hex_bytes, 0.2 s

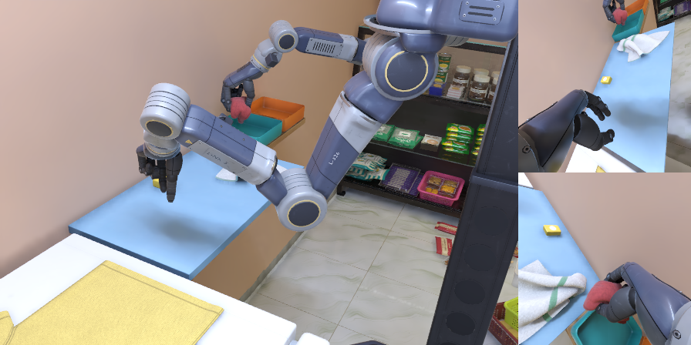R -38 491 1317, 0 100 0, -100 0 2, 14, tips 14 27 125, 24 55 126, 7 56 125, -9 41 65, -21 40 58. L -153 492 863, 0 100 0, 29 0 -96, 25, tips 15 -27 124, 24 -67 125, 6 -67 126, -10 -40 66, -22 -39 59. Base. Camera 615, 2 46 89, 100 -5 0

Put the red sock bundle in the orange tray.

5D27097F17EE804916FFF800800800800800800800800800800800800800800800800800800800800800BE7800800800800800800800800800800800800800800800800800800
